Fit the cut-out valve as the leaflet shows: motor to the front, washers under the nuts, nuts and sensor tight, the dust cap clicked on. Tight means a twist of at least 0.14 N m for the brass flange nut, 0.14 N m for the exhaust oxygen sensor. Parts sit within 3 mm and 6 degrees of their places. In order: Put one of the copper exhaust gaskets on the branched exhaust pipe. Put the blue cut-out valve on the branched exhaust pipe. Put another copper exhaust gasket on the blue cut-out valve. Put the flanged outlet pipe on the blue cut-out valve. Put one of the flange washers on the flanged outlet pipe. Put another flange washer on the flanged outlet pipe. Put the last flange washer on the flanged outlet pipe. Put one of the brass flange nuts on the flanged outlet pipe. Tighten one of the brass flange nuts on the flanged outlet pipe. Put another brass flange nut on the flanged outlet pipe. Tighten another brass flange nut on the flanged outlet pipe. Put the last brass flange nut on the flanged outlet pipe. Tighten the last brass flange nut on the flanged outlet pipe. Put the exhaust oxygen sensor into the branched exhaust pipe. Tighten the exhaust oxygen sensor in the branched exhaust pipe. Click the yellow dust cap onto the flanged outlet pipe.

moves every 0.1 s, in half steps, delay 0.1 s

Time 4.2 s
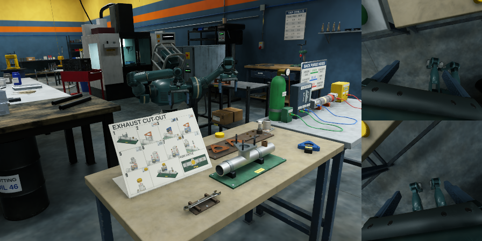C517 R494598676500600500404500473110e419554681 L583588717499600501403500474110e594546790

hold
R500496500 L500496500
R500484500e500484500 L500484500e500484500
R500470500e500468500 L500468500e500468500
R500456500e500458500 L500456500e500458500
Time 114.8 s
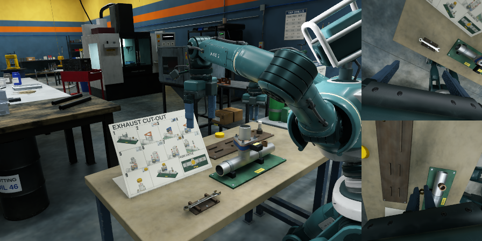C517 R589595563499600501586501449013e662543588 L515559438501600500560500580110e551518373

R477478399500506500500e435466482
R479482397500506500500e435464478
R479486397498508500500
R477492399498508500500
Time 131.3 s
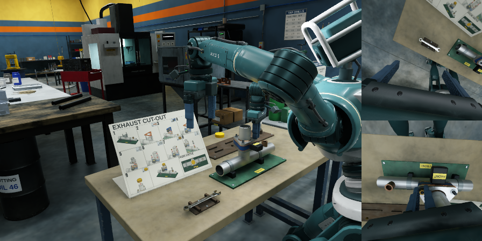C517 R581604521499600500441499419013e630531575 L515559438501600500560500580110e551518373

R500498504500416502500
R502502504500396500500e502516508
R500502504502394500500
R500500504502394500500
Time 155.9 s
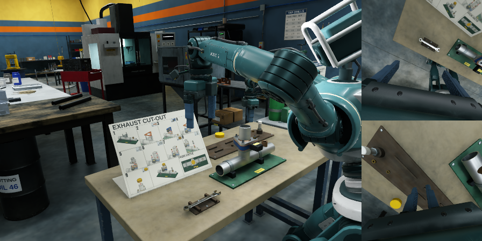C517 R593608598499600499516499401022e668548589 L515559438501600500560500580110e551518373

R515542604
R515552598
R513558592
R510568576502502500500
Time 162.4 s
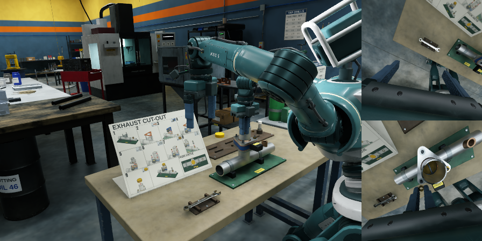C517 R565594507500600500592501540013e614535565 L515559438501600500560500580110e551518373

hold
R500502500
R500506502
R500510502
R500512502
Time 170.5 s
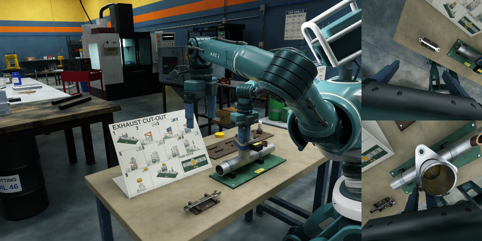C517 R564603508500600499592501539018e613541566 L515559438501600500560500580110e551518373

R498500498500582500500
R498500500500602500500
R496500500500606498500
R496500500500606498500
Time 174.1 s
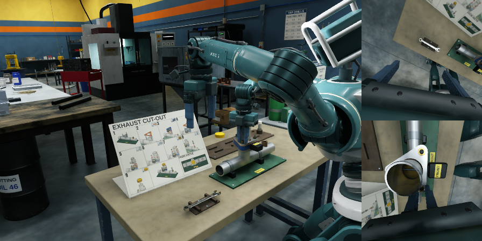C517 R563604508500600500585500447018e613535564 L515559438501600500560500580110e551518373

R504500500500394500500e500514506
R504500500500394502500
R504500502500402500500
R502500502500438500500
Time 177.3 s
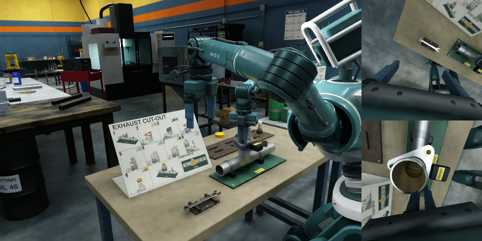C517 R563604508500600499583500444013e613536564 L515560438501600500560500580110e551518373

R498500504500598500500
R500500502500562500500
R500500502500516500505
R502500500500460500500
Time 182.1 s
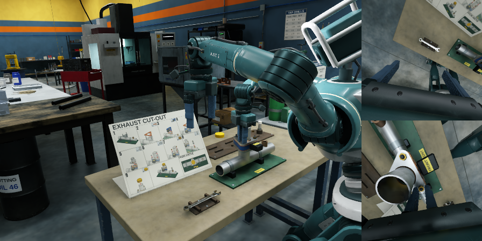C517 R563604508500600499544499410018e613533563 L515559438501600500560500580110e551518373

R504500498500396500500
R504500498500394500500
R502500498500394500500e498514504
R504500500500394500500
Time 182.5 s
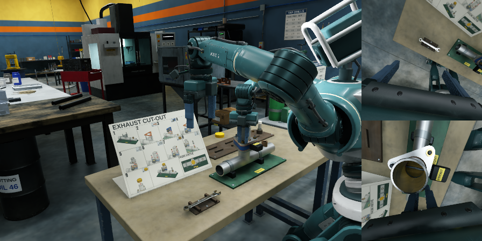C517 R564604508500600499593500464018e613537565 L515559438501600500560500580110e551518373

R504500500500394502500
R504502502500402502500
R502500500500438500500
R500500500500484500493
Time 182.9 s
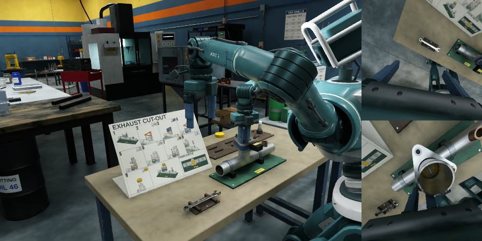C517 R564604508499600499595501530018e613541566 L515559438501600500560500580110e551518373

R498500498500540500500
R498500500500584498500e498484492
R496500500500602498500
R496500502500606500500
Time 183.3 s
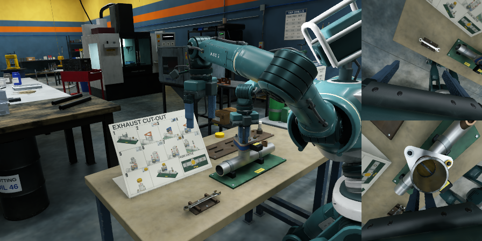C517 R564604508499600499600501510014e613540566 L515559438501600500560500580110e551518373

R496500502500606500500
R498500502500606500500e502476490
R498500504500606498500
R498500504500600498500
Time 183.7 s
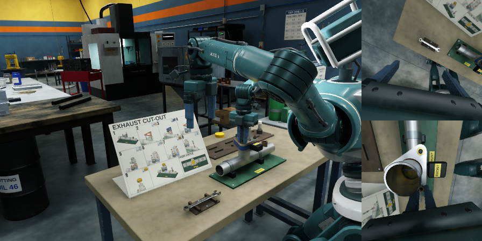C517 R563604508499600499571500429014e613536564 L515560438501600500560500580110e551518373

R500500502500562500500
R500500502502516500510
R502500500502460500504
R502500498500416500500
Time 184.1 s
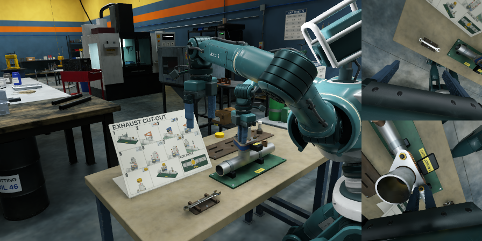C517 R563604508499600500544500410014e613533563 L515559438501600500560500580110e551518373

R504500498500396500500
R504500498500394500500e498512504
R504500498500394500500
R504500498500394500500
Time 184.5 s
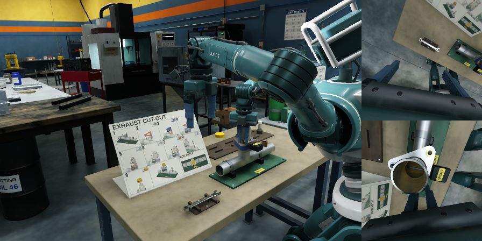C517 R564604508500600499593500464018e613537564 L515559438501600500561500580110e551518373

R504500500500394502500
R504502502500402500500
R502500500500438500500
R500500500500484500492
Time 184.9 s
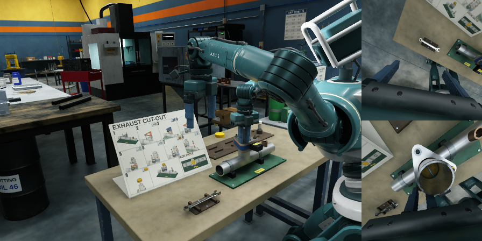C517 R564604508500600499593501536018e613541566 L515559438501600500560500580110e551518373

R498500500500540500500
R498500500500584500500e500482494
R496500500500602500500
R496500502500606498500
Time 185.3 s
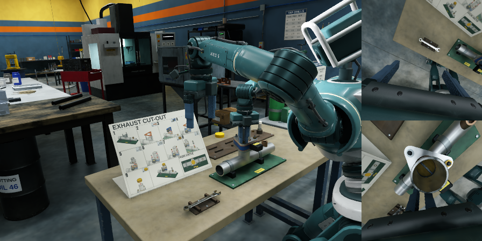C517 R564604508499600499600501500014e613539566 L515559438501600500560500580110e551518373

R496500502500606498500
R498500502500606500500e502478492
R498500504500606500500
R498500504500600500500
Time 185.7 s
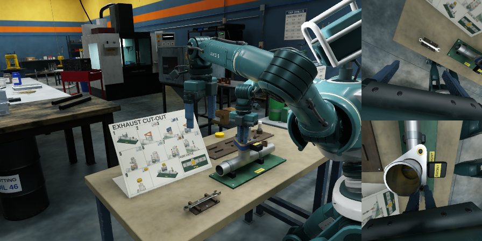C517 R563604508499600499571500429014e613536564 L515559438501600500560500580110e551518373

R500500502500562498500
R500500502500522498500
R500500500500504500500
hold
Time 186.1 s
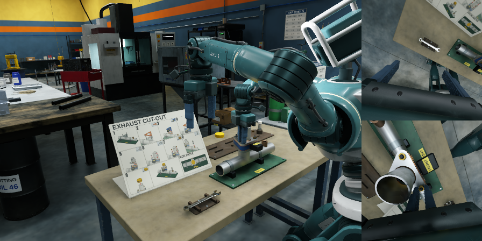C517 R563604508500600499540499408014e613533563 L515559438501600500560500580110e551518373

hold
R502500500500456500510
R502500498500412500504
R504500498502394500500e498514504
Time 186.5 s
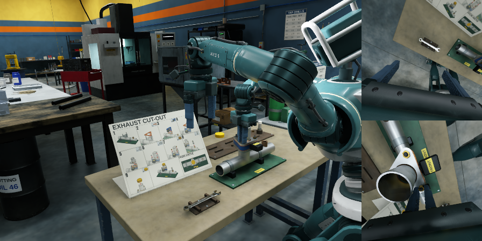C517 R563604508500600499558500419018e613534564 L515559438501600500560500580110e551518373

R504500498500394502500
R504500498500394500500
R504500500500394500500
R502500500500394500500
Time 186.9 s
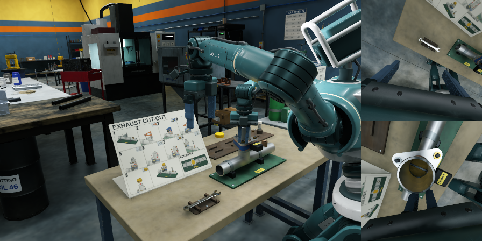C517 R564604508500600499597500474018e613538565 L515559438501600500560500580110e551518373

R504500500500402500500e500510504
R502500500500438500500
R500500500500484500493
R498500500500540500500
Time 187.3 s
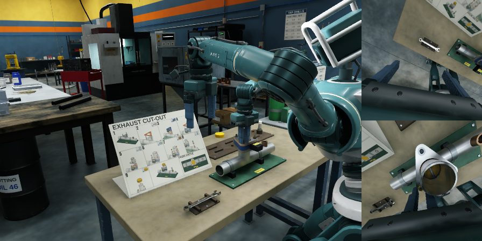C517 R564604508500600499592501539018e613541566 L515559438501600500560500580110e551518373

R498500500500584500500
R496500500500602500500
R496500500500606500500
R496500502500606500500e502478492
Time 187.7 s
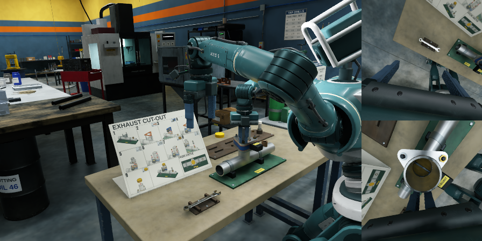C517 R564604508499600499598501481013e613539565 L515559438501600500560500580110e551518373

R496500502500606498500
R498500502500606498500
R498500504500598500500
R498500502500562500500
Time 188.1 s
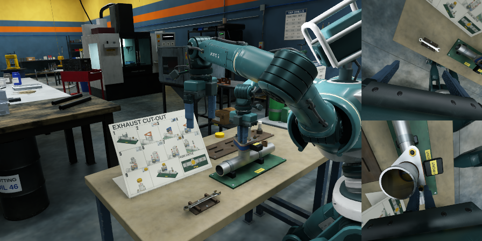C517 R563604508500600499556499417013e613535564 L515559438501600500560500580110e551518373

R500500500500516500505
R502500500500460500500
R502500498500416500500e498510504
R502500498500398502500
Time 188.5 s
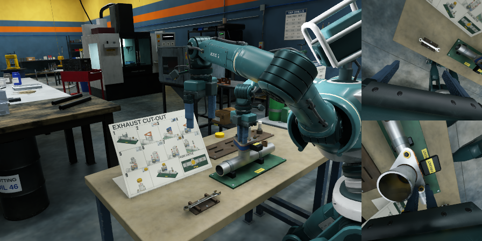C517 R563604508500600499558499419018e613535564 L515559438501600500560500580110e551518373

R502500496500394502500
R504500498500394500500
R504500500502394500500
R504500500500394502500
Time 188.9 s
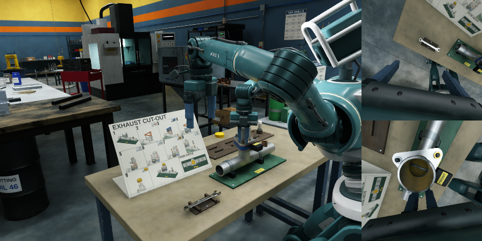C517 R564604508500600499597500474018e612538565 L515559438501600500560500580110e551518373

R504500500500402500500e502510506
R502500502500438500500
R500500500500484500493
R500500500500540500500
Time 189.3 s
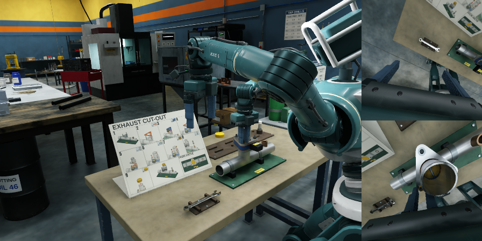C517 R564604508499600500592501538018e613541566 L515559438501600500560500580110e551518373

R498500500500584500500
R496500500500602498500
R496500500500606498500
R496500500500606500500e502478492
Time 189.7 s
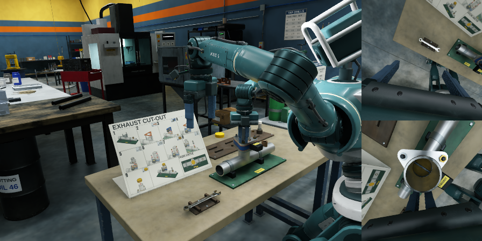C517 R564604508500600499598500481014e612539565 L515559438501600500560500580110e551518373

R496500502500606500500
R498500502500606500500
R498500502500600500500
R498500502500562500500
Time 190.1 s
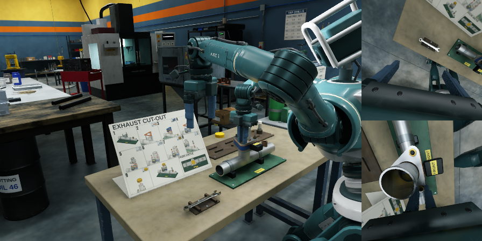C517 R563604508499600499563500423014e613535564 L515559438501600500560500580110e551518373

R500500500500516500510
R500500498500460500504e498502500
R502500498500416500500
R504500498500398500500
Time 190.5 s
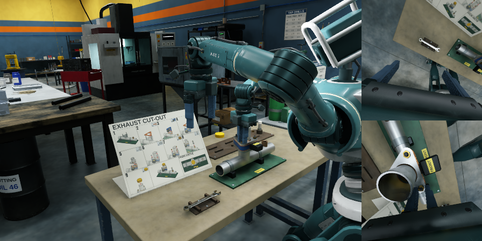C517 R563604508499600499558500419018e613534564 L515559438501600500561500580110e551518373

R504500498500394500500
R502500498500394500500
R502500500500394502500
R504500500500394500500e502510506
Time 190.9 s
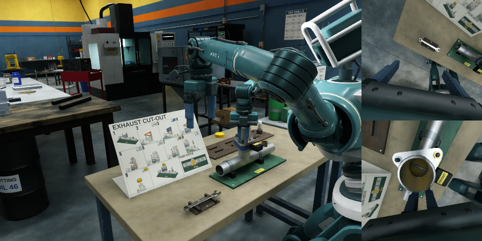C517 R564604508500600499599500483018e612538565 L515559438501600500560500580110e551518373

R504500502500402500500
R502500500500438500500
R502500500500484500492
R500500500500540500500
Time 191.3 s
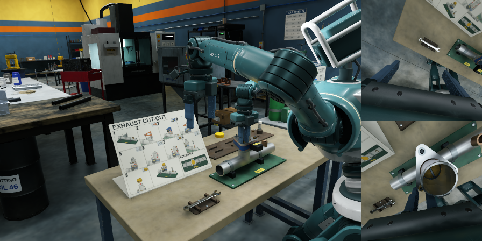C517 R564604508500600499592501539017e613541566 L515559438501600500560500580110e551518373

R498500500500584500500
R496500500500602500500
R496500500500606498500
R496500502500606498500e500480492
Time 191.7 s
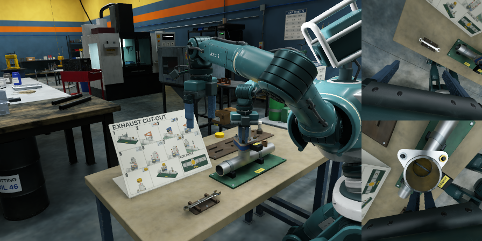C517 R564604508499600499600501490013e613539565 L515559438501600500560500580110e551518373

R496500502500606500500
R498500504500606500500
R498500504500600500500
R500500502500564500500e502484494
